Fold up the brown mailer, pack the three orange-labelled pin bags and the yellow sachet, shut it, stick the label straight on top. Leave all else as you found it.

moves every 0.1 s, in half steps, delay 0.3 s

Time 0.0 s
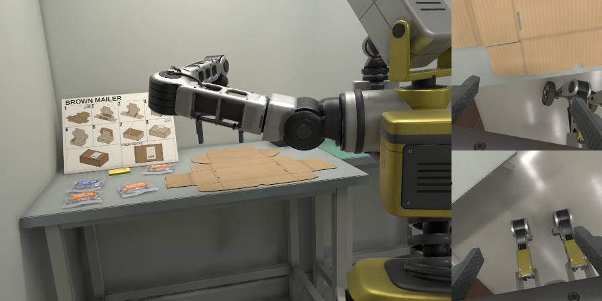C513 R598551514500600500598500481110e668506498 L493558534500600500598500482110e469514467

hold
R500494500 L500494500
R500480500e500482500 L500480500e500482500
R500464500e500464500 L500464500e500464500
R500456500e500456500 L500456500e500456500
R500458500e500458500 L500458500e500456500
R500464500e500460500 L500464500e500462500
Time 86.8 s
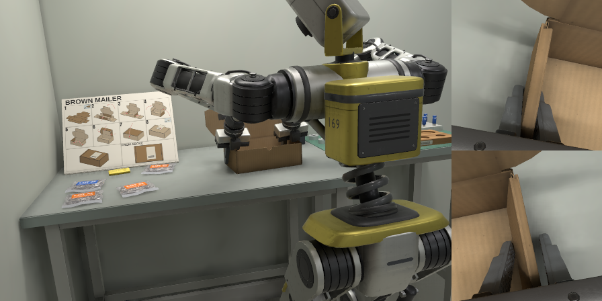C513 R552588606496590544596491528031e616503571 L497588590483590541596506527011e462508521

hold
R507500505501500497495
hold
R507500505499502498495
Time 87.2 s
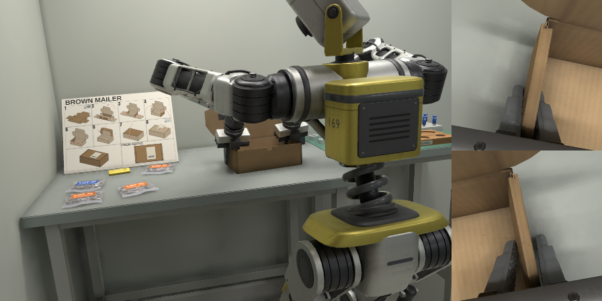C513 R552588606496590543596491528024e616503571 L497588590483590541596506527011e462508521

R507500505499502498500
R506500503500502496495
hold
R505500504501500497495
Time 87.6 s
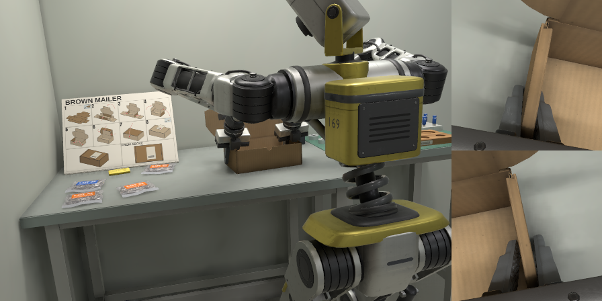C513 R553588606496590543596491528018e617503571 L497588590483590541596506527011e462508521

R502500504497500504500
R499498503496502509495
R499498503496502514500
R499496503498502513496
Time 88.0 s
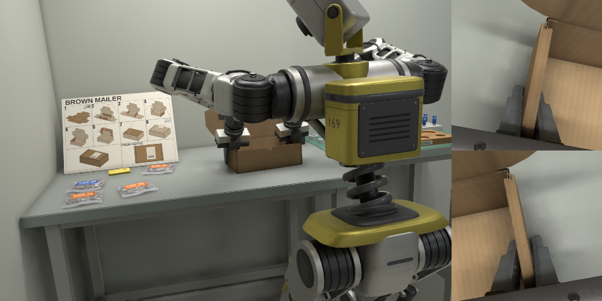C513 R553588606494590542596493528014e618503571 L497588590483590541596506527011e462508521

R499496503497500506500
R499496503498500501500
hold
R499496503499500503497
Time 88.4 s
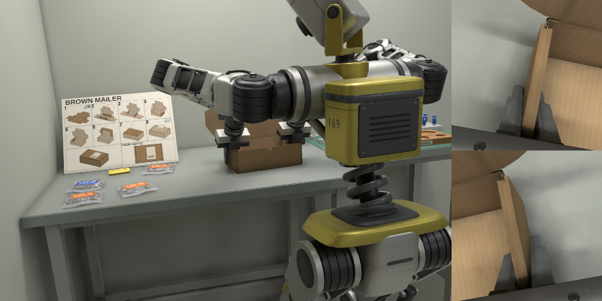C513 R552588606486591540596502528010e622504572 L497588590483590541596506527011e462508521

R499496503499500503500
R499500503499500503495 L495530496494498510490
R500512504501500497500 L495534496
R502526504501500490500 L496538497
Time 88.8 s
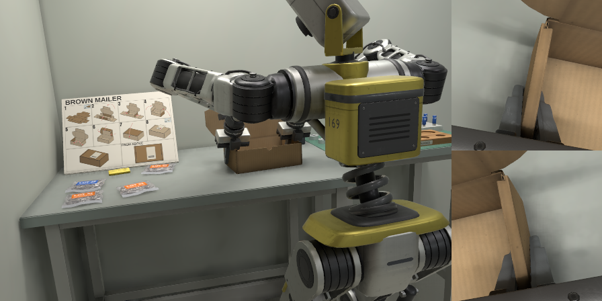C513 R553588606487591540596501527009e622504572 L497588590483590541596506527011e462508521

R505540504505500484500 L496544497
R507552505505500481515 L497548499493498513513
R506554503504502482500
hold
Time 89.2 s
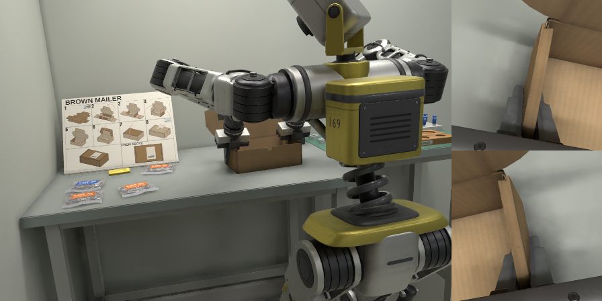C513 R553588606489590542596498528009e620505572 L497588590485590541596504527010e461508521

hold
hold
R500542504
hold
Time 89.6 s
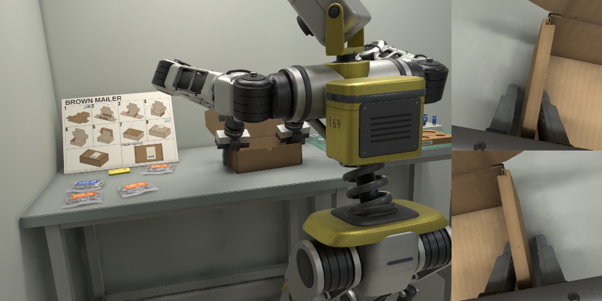C513 R553590606494591542596493528024e618505572 L497590590482591538596508527023e463508522

hold
R501496506e486484496 L500494504
R501450506 L500452504
R501410506506500494500 L498412505
R505398497502494495503 L497398495504498503512e494448476
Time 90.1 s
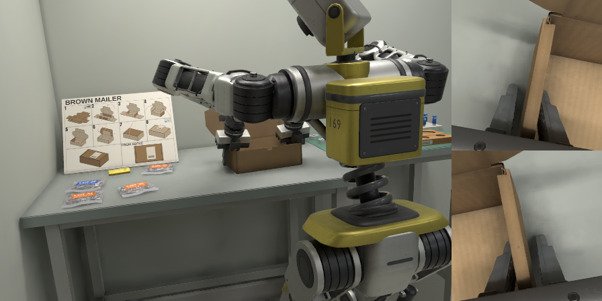C513 R554589606495591540595492529024e618504572 L497589590482591536596509526023e463508522

R512412498493484495500 L483414482501498497500e480454461
R520428498487474493506 L464434467501498493523e464472442
R528440496481462490500 L440456449500498491500e443492417
R533452493474454487505 L420476439499498489515e437508402
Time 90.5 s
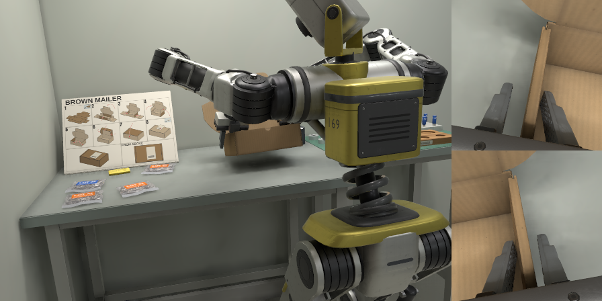C513 R555569606496592539593489534027e623494569 L495570589481591538596509528035e460498516

R552458503474452482500 L384498448494496494500
R569460512475450484496 L353516462491494500504
R501500502497496504503 L500502500499502498500
hold
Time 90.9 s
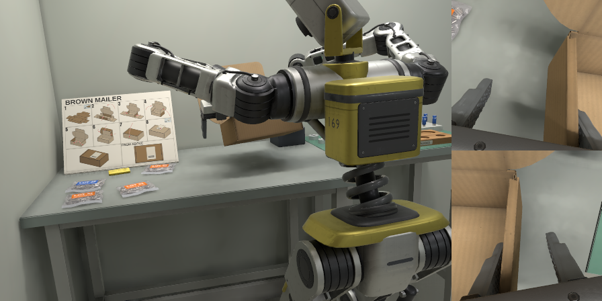C513 R555559602494597525580490559045e626491568 L488561580491591540596498527082e451497502

hold
hold
L498502501501500502500
hold
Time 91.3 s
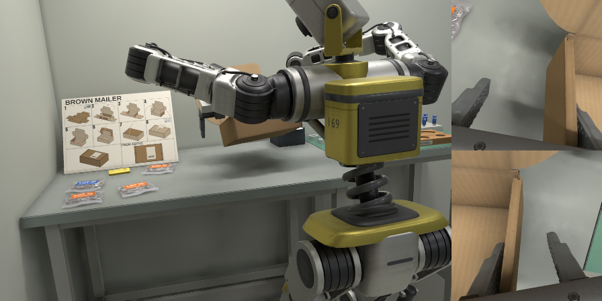C513 R555558603493597525579491560049e626492568 L488561580492592539596497526086e451498501

R500502500500500500494 L498504501
R504516503506502503500 L498514505507500505500
R507534505516504507500 L497528511515502510500
R508552507520504512500e519508501 L494544515520504512500
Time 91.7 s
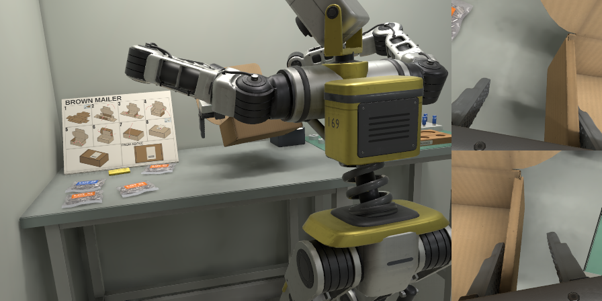C513 R555558603492597525579491560047e626492568 L488561580492591540596497526086e451498501

R507564508523504512500 L494554515523504512500
R508568507525504512500 L496558514523504512500
R510566506524504514500 L496556514525504512500e498534513
R507558505520502512500 L497550511522504511500e501530513
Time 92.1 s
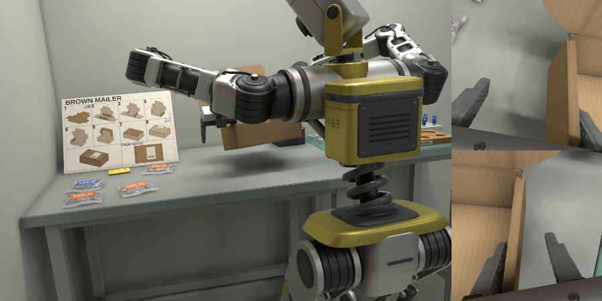C513 R555568604486591538582488556044e629494568 L488569583486584552597501524087e450502502

R506550503514502508500 L498542508516504509500
R505540502507502505500 L496534505
R504530500 L496528500
R504518500 L496518500501500502500
